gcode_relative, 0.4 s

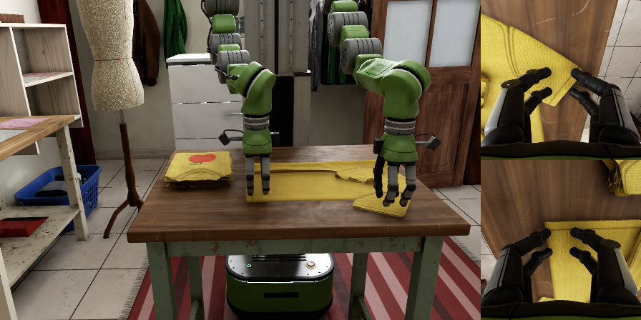R 598 -92 814, 0 0 -100, -100 -1 0, 29, tips 18 -22 147, 18 23 146, -18 23 146, -18 -23 146. L 675 208 815, 0 0 -100, 100 0 0, 29, tips 18 23 147, 18 -23 146, -18 -23 147, -18 22 146. Base. Camera 1450 -105 1182, -94 -3 -33, -2 100 -3

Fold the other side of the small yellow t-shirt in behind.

T1 G91 G1 X0.0 Y0.2 Z-12.4 A0.0 B-0.1 C-0.5 S29.5
T2 G91 G1 X0.9 Y-0.3 Z-12.7 A0.0 B0.0 C0.0 S29.8
